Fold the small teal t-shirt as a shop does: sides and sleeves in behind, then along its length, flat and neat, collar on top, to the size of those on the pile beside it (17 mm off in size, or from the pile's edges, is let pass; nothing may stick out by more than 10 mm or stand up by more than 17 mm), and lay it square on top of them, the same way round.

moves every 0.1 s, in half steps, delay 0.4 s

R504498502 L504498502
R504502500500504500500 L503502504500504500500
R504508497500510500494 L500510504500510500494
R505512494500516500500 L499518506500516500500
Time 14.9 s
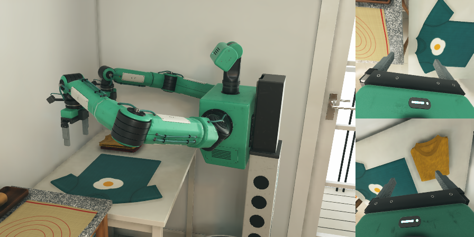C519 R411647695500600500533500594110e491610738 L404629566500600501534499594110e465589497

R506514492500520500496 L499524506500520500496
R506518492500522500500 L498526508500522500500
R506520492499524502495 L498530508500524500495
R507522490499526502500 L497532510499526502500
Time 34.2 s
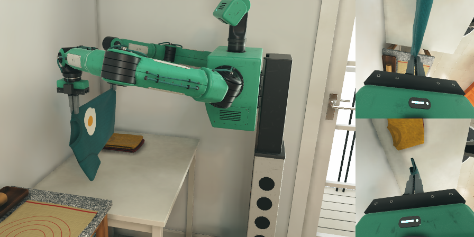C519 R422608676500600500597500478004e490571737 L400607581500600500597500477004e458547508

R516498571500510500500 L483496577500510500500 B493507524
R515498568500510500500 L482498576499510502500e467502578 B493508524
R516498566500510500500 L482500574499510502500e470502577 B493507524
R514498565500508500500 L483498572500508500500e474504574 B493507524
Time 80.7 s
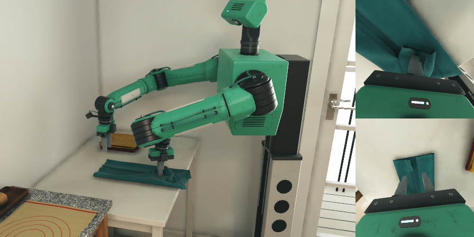C519 R418671639500600500521500598040e478600708 L482696628495600498593505537000e474609542

L513500502505500489500
L511500501503500495509
L512500504
L512502504500500500509
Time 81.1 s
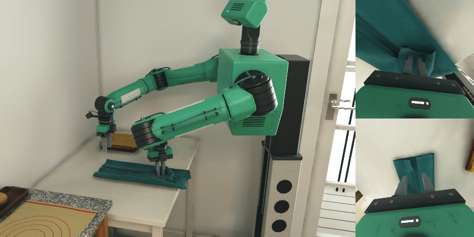C519 R418671639500600500521500598040e478600708 L483696628506600502593494537020e475611539

L514502503
L513502502499500502509e498496508
L513502502499500502500
L513502502499500502508
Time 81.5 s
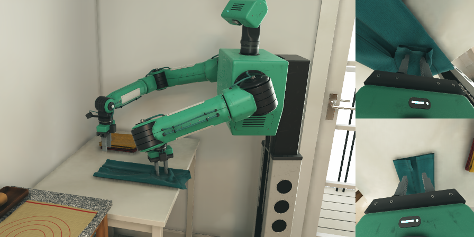C519 R418671639500600500521500598040e478600708 L485696629509600504593490537038e475612539

L514500503
L513502502499500502507
L513502502
L513500502500500500505
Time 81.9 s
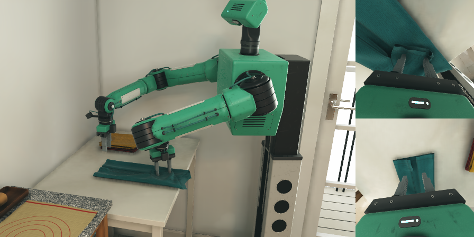C519 R418671639500600500521500598040e478600708 L486696630507600503593492537048e475611540

L511500501
L508502502
L506502501
hold
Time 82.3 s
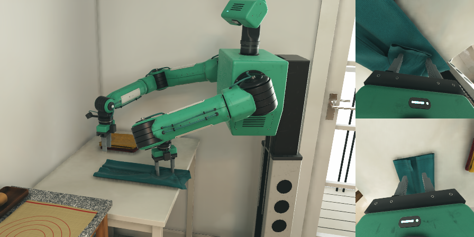C519 R418671639500600500521500598040e478600708 L489696631506600503593493537068e475611541

hold
L504478500
L505456498501502498497
L501448498500506500496
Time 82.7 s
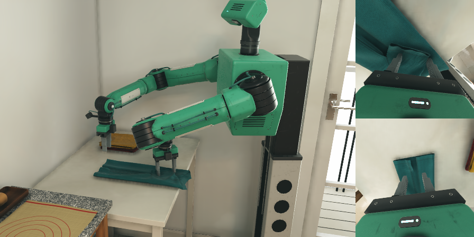C519 R418671639500600500521500598040e478600708 L490696631506600503593494537068e475612542

L500450496500512500500
L500450491501520503500
L497450483501526503500
L497452476499528502500e487456482
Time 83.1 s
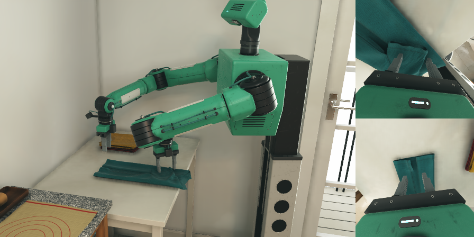C519 R418671639500600500521500598040e478600708 L490690631506600503593493536064e474610541

L493452470499528502500
L489458461498530504500
L489462452500530504497
L487468446501530503500
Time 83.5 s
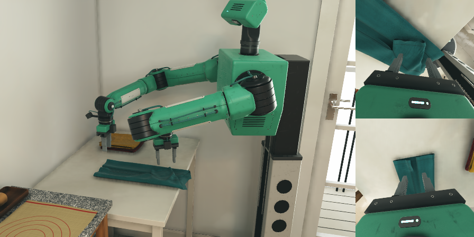C519 R418671639500600500521500598040e478600708 L489679628505600502598495519064e471601538

L486474444499528502500
L486482444499524502500
L487488446499522502500
L489492452499518502500
